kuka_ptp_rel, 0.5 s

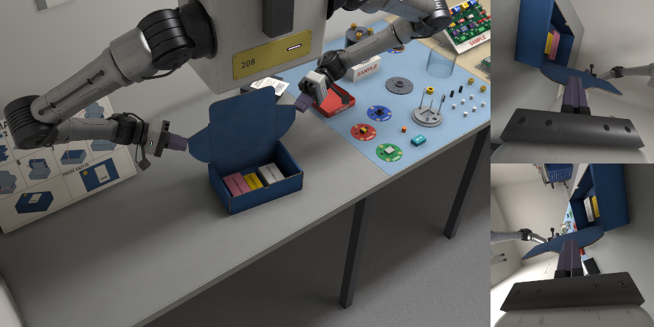R joints -34 57 -86 107 -133 -48 28, -116 -165 1004, 47 82 -33, -14 -30 -94, 0. L joints -2 64 -119 109 -127 -52 28, -86 211 1004, 34 -88 -32, 8 -31 95, 0. Torso joints 599. Base. Camera 1056 -610 2151, -62 34 -70, 50 87 -2

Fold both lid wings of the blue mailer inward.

R: PTP_REL {A1 1.39, A2 0.13, A3 1.03, A4 2.03, A5 1.60, A6 2.70, A7 -0.28}
R: GRIP(0.2)
L: PTP_REL {A1 1.58, A2 -0.02, A3 1.16, A4 1.93, A5 1.48, A6 2.72, A7 0.01}
L: GRIP(0.3)
